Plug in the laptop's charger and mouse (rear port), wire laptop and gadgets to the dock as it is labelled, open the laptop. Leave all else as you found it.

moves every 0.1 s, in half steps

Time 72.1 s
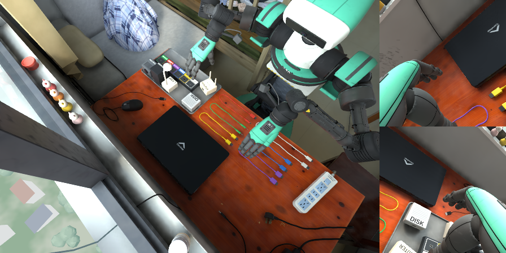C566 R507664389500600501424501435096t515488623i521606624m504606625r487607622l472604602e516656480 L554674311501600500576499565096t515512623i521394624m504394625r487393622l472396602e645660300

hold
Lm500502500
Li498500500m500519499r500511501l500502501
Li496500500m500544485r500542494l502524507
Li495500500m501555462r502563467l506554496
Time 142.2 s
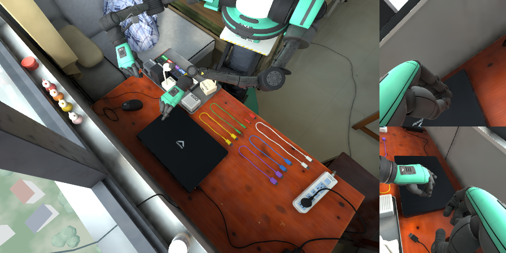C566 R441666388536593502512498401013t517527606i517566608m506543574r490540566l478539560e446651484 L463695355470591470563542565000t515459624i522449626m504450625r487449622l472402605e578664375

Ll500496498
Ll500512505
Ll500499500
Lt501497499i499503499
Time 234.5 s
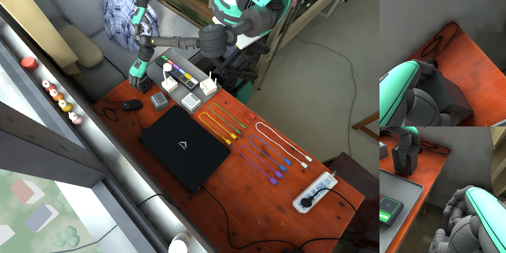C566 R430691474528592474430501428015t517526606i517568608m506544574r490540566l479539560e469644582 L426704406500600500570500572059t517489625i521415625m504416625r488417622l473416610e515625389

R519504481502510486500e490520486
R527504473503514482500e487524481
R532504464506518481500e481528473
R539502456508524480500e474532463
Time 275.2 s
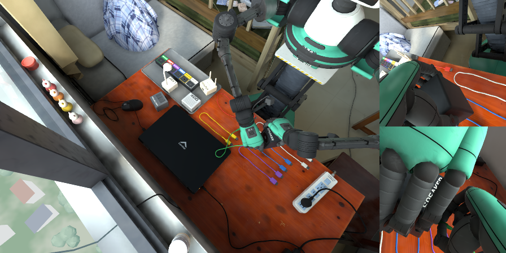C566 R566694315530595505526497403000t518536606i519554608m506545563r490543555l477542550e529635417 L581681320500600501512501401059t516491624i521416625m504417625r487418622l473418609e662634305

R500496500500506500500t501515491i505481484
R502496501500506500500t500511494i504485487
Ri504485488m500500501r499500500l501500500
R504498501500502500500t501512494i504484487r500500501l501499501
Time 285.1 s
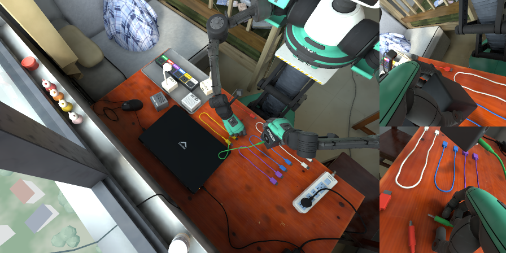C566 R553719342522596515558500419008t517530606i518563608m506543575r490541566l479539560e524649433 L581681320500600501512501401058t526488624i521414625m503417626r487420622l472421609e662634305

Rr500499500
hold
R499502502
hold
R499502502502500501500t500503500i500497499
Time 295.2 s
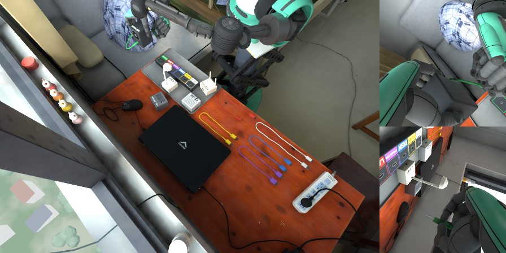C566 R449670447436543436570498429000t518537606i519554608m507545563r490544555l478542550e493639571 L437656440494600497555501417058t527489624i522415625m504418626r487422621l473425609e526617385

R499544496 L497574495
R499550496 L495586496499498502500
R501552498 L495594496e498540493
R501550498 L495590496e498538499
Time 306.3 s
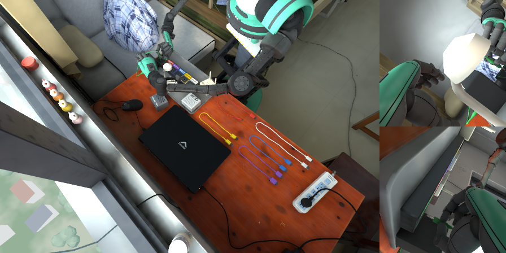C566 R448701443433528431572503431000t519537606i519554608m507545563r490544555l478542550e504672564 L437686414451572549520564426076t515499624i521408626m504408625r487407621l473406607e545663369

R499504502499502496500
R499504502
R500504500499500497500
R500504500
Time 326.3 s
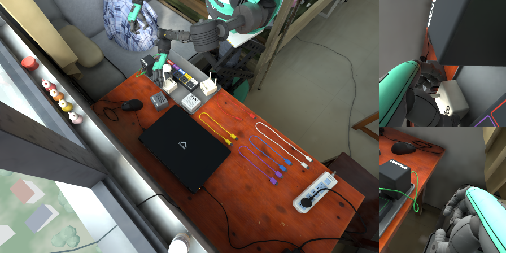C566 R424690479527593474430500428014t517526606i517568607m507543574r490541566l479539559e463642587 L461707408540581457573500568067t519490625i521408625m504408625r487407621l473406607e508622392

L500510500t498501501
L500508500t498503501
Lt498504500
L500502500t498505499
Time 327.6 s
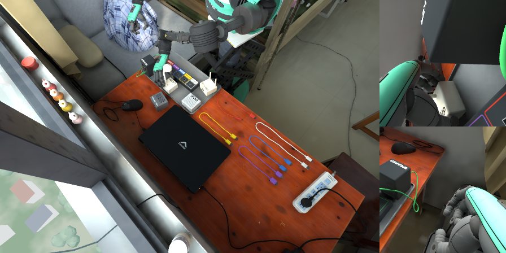C566 R424690479527593474430500428014t517526606i517568607m507543574r490541566l479539559e463642587 L461709409540581457573500568065t515492624i521411625m504411626r487416621l473418609e507623392

Lt499500500r500501500l500502500
Lt501479498i500512500m500507500r500499500l500495500
Lt503457489i499524498m500513499
Lt506443477i499533495m500518497
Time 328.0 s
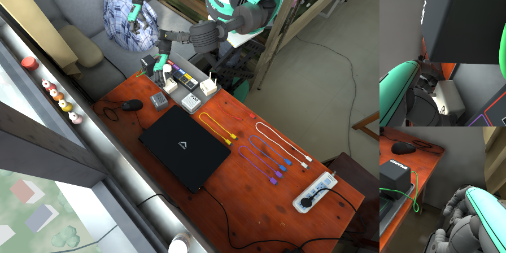C566 R424690479527593474430500428014t518526606i517568607m507543574r490541566l479539559e463642587 L461709409540581457573500568060t516487624i521412625m504411625r487417621l473415609e507623392

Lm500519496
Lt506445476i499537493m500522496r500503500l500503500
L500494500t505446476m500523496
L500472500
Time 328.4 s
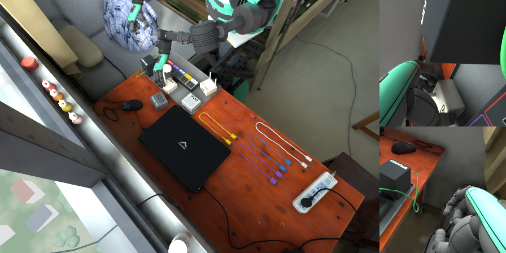C566 R424690479527593474430500428014t518526606i517568607m507543574r490541566l479539559e463642587 L461709409540581457573500568059t516485625i520411625m503411625r487419621l473417609e507623392

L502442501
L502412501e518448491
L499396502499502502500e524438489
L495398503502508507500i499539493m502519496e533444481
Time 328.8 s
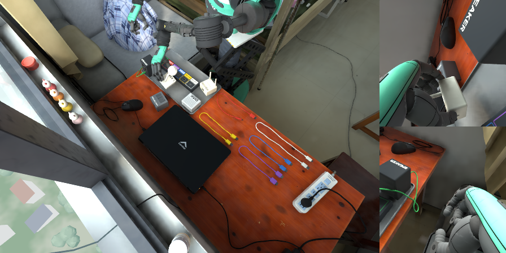C566 R424690479527593474430500428014t517526606i517568607m507543574r490541566l479539559e463642587 L461696409540581457574500568057t516484624i521410625m503414626r487420621l473417609e511614390

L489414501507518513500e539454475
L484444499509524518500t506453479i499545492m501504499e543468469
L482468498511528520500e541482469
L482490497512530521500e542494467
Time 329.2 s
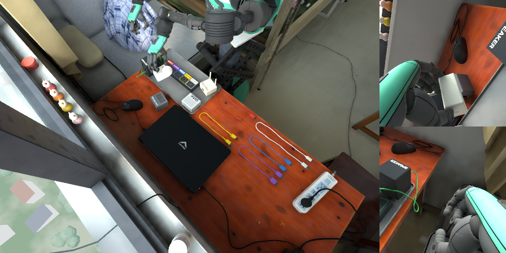C566 R424690479527593474430500428014t518526606i517568607m507543574r490541566l479539559e463642587 L457681409522588457583506555045t513478623i523405625m505432622r487420621l473417609e520607384

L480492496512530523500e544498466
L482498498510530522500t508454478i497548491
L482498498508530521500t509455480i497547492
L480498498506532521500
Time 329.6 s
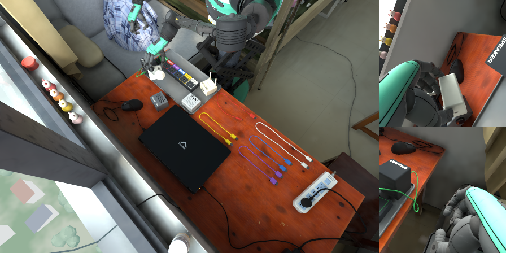C566 R424690479527593474430500428014t518526606i517568607m507543574r490541566l479539559e463642587 L453680409501592461591515539045t513478623i523405625m505431622r487420621l473417609e529608377

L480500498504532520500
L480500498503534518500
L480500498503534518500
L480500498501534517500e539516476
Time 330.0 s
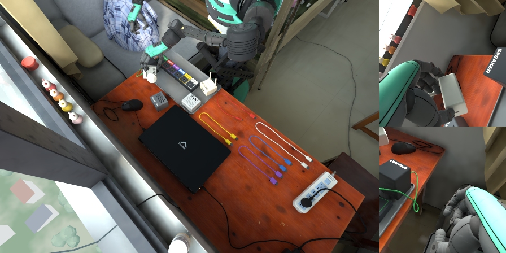C566 R424690479527593474430500428014t518526606i517568607m507543574r490541566l479539559e463642587 L447681408477592468595528514045t514478624i523405625m505431622r487420621l473417609e538612371

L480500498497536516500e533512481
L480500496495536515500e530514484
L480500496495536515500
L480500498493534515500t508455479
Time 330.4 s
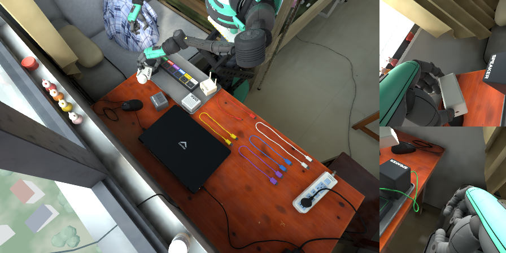C566 R424690479527593474430500428014t518526606i517568607m507543574r490541566l479539559e463642587 L442681408462589473592537492045t514478624i522405625m505431622r487420621l473417609e544615368

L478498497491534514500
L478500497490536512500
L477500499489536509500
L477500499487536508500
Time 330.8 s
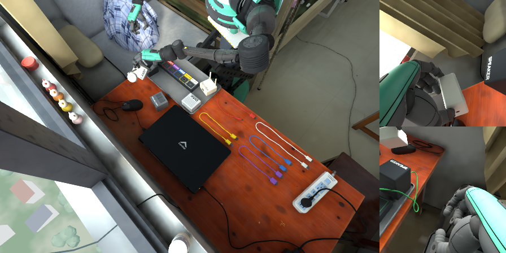C566 R424690479527593474430500428014t518526606i517568607m507543574r490541566l479539559e463642587 L436682408447582481582544463045t515478624i522405625m505431622r487420621l473417609e547619366

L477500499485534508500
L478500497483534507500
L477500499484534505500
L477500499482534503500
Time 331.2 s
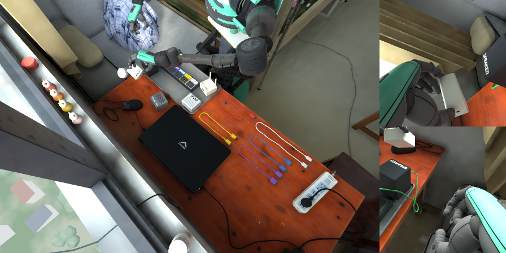C566 R424690479527593474430500428014t517526606i517568607m507543574r490541566l479539559e463642587 L431682408439578486569543442045t516478624i522405625m505431622r487420621l473417609e546621366

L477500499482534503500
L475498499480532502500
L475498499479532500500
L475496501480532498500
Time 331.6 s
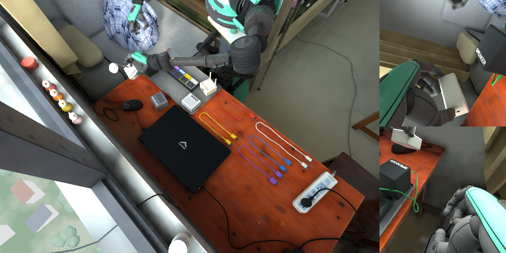C566 R424690479527593474430500428014t518526606i517568607m507543574r490541566l479539559e463642587 L425682408436576491549532419045t516478624i522405625m505431622r487420621l473417609e540620368

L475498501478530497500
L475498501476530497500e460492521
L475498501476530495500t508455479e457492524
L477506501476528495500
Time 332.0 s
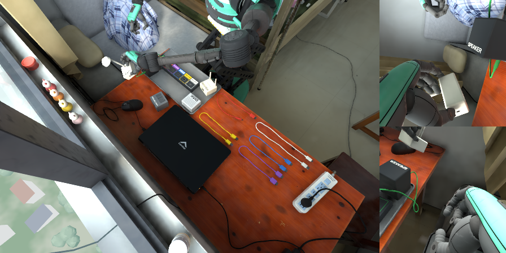C566 R424690479527593474430500428014t517526606i517568607m507543574r490541566l479539559e463642587 L420682407436577493530517406045t516478624i522405625m505431622r487420621l473417609e532617372

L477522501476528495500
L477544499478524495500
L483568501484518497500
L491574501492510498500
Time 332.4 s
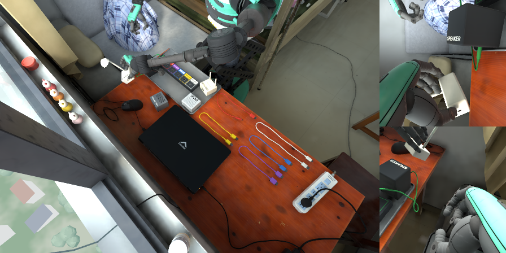C566 R424690479527593474430500428014t518526606i517568607m507543574r490541566l479539559e463642587 L415692407438578493513501401045t519479624i522405625m505431622r487420621l473417609e522622378

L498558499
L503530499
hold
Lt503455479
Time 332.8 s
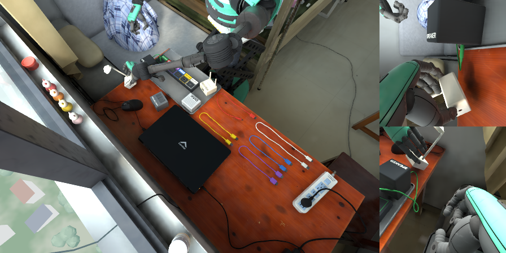C566 R424690479527593474430500428014t517526606i517568607m507543574r490541566l479539559e463642587 L415700407438579494511500401046t519479624i522405625m505431622r487420621l473417609e520627379

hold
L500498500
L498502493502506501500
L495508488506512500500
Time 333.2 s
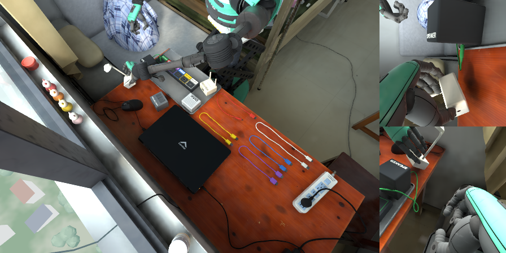C566 R424690479527593474430500428014t518526606i517568607m507543574r490541566l479539559e463642587 L415701407438578495509501400045t517478624i522405625m505431622r487420621l473417609e520628379

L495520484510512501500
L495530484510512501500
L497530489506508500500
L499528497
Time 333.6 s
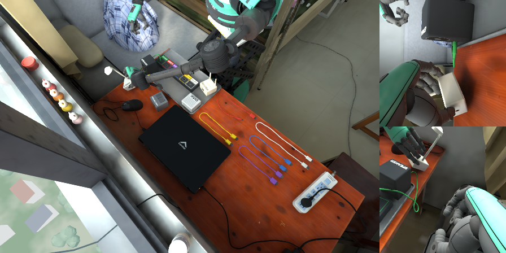C566 R424690479527593474430500428014t518526606i517568607m507543574r490541566l479539559e463642587 L414704404438578505502507400045t516477623i522403624m505431622r487420621l473417609e518636381

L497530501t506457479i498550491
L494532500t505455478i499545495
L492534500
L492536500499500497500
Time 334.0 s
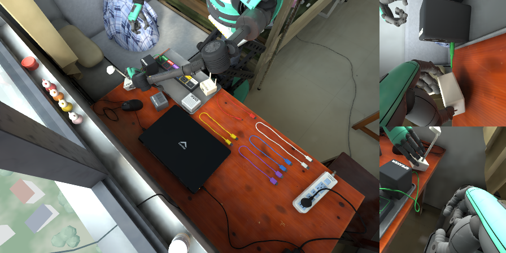C566 R425690479527593474430500428014t517526606i517568607m507543574r490541566l479539559e463642587 L415705404437577506501508400044t515475623i522402624m504431621r487419621l473417609e518637381

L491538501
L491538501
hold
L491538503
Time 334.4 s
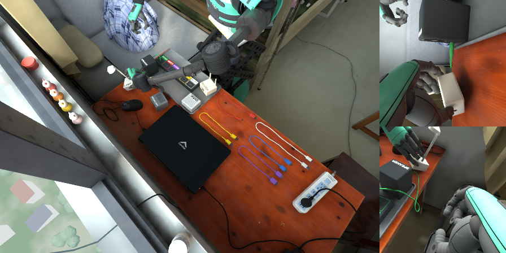C566 R425689479526593474430500428014t518526606i517568607m507543574r490541566l479539559e463642587 L415706404436576506501509400044t515475623i523402624m504430621r488418621l473417609e518638381

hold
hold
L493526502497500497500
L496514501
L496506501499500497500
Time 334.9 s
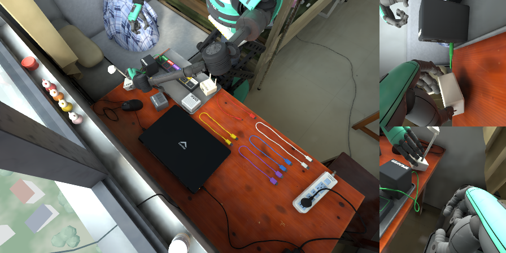C566 R424690479527593474430500428014t518526606i517568607m507543574r490541566l479539559e463642587 L415706404435576507501509400044t515475623i523402624m504430622r488418621l473417609e519638380

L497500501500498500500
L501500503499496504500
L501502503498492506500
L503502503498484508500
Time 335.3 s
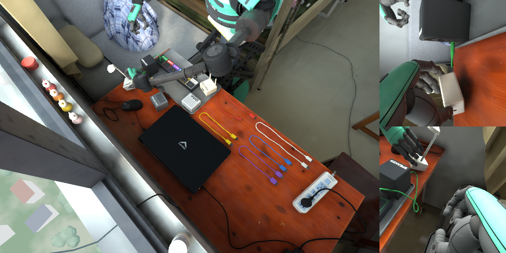C566 R424690479527593474430500428014t517526606i517568607m507543574r490541566l479539559e463642587 L415705404434575506502510400044t514475622i525402624m505430622r487420621l473417609e521638378

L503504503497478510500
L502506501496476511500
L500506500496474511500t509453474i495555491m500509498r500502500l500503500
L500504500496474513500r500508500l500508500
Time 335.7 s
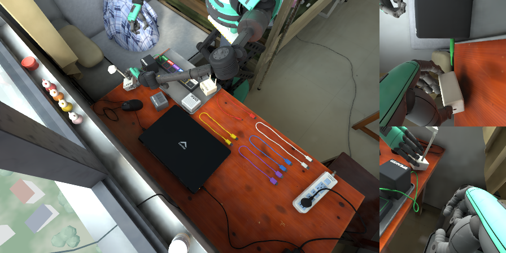C566 R424690479527593474430500428014t517526606i517568607m507543574r490541566l479539559e463642587 L415706404428569492519509402042t514473622i525400623m505432622r487420621l473418609e527638374

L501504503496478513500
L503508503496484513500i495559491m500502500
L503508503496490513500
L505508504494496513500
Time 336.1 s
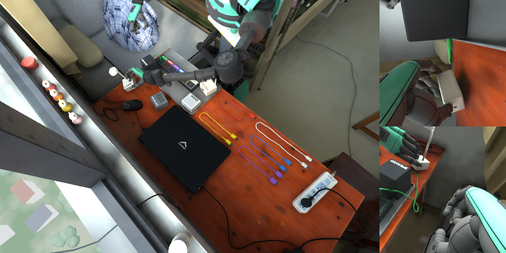C566 R424690479527593474430500428014t518526606i517568607m507543574r490541566l479539559e463642587 L416707404424562481530508405038t515470622i521397622m504438621r487427621l473425609e531641372

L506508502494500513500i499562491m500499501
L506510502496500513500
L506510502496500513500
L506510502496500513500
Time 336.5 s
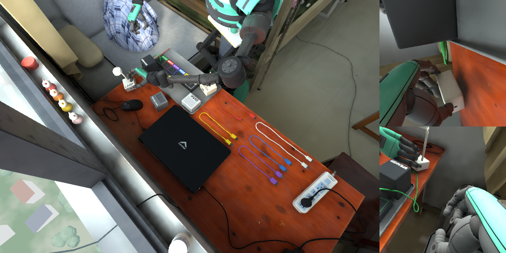C566 R424690479527593474430500428014t518526606i517568607m507543574r490541566l479539559e463642587 L417708405418553478530507405038t517470622i519396622m504438621r487428621l473425609e536649372

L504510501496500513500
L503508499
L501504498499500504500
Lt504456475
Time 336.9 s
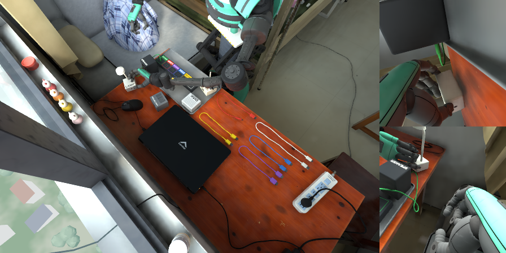C566 R424690479527593474430500428014t517526606i517568607m507543574r490541566l479539559e463642587 L417709405415547477530507405038t517470622i518396621m504438621r487428621l473425609e539655372

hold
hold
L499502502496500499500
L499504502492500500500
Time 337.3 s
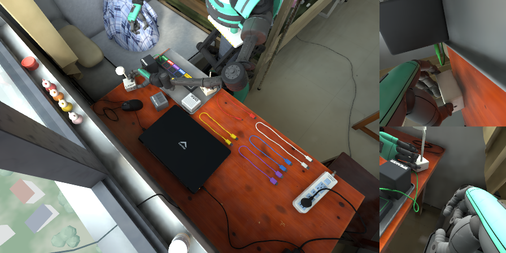C566 R424690479527593474430500428014t518526606i517568607m507543574r490541566l479539559e463642587 L417709405415547476530505405038t516470622i518396621m504437621r487428621l473425609e539655372

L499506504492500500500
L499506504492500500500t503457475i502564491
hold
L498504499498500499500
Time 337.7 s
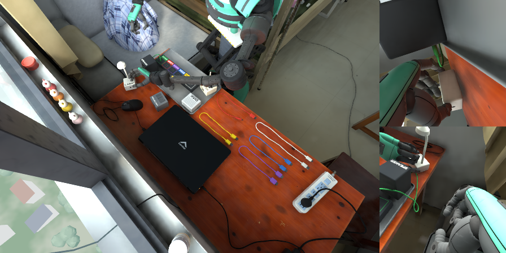C566 R424690479527593474430500428014t517526606i517568607m507543574r490541566l479539559e463642587 L416708406414544474529501404036t511468622i534397622m504436622r487428621l473425609e537653372

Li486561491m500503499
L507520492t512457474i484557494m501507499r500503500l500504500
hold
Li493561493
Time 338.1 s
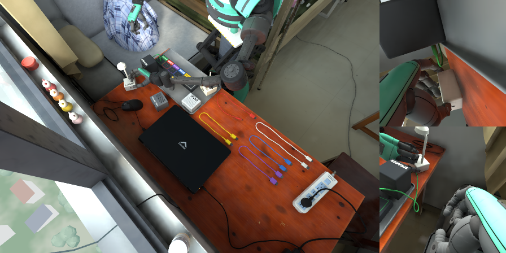C566 R424690479527593474430500428014t518526606i517568607m507543574r490541566l479539559e463642587 L417709405414545474530502405037t514468622i527395621m503437622r487430621l473428609e538654372

Lt508457475i493557495m501504499
L502506501t504472489i494545501m501494502r500492502l499492500
L501500503t499511505i498521507m500478506r500477502l499480499
L505498504t499537503i498502504m500462505r500473501l499474496
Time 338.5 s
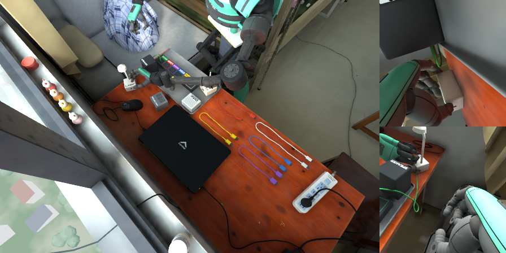C566 R424690479527593474430500428014t518526606i517568607m507543574r490541566l479539559e463642587 L417710405415545474530501405038t516470623i523396622m504437622r487426623l472424610e538653372

L506496500t499542497i498497501m500465503r501479499l500476493
L508496500t500535494i499492498m501473498r500482498
L513494506t500514496m501485496
L516490509t500502499m500494498
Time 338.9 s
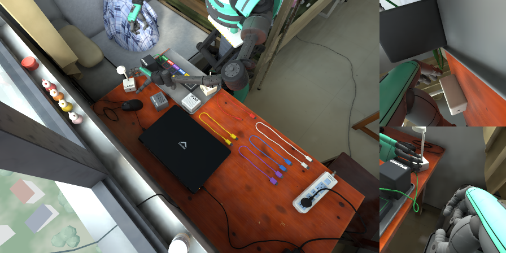C566 R424690479527593474430500428014t518526606i517568607m507543574r490541566l479539559e463642587 L419709406415545474530500405096t515515622i521394624m504393625r488395622l472398603e539651371

L518490510t500498501m499500500
L520488510m500502501
L522484511
L524476510
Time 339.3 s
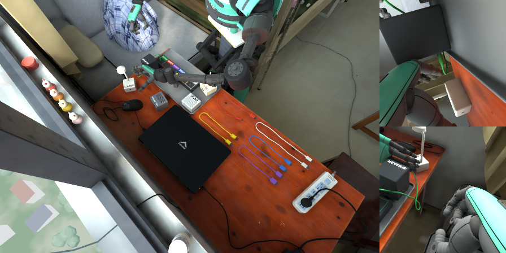C566 R424690479527593474430500428014t517526606i517568607m507543574r490541566l479539559e463642587 L423706408415545474530500404096t515513623i521394624m504393625r487394622l472397603e541648369

L526468510
L526460510i500501500
L524454510
L519452508
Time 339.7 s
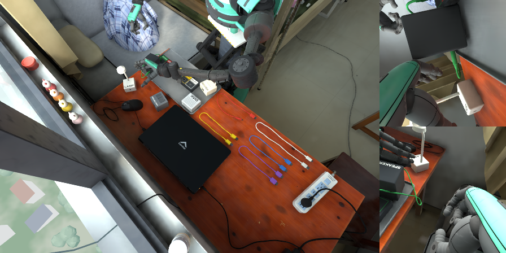C566 R424690479527593474430500428014t517526606i517568607m507543574r490541566l479539559e463642587 L429698410415545474530500404096t515513623i521395624m504393625r487394622l472397603e545640366

L515456507
L508472502i500499500
hold
hold
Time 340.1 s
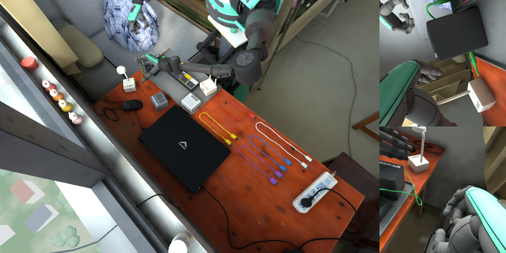C566 R424690479527593474430500428014t517526606i517568607m507543574r490541566l479539559e463642587 L431692411415546473530500405096t515513623i521394624m504393625r487393622l472397603e546634366

hold
L502474492502498501500t500497501i500503501m500503500r500502500l500503502
L504452489504494501500t500492501i500508501m500509500r500508500l500504502
L507450498512484502500t500493502i500506502m500501500r500505500l500502501
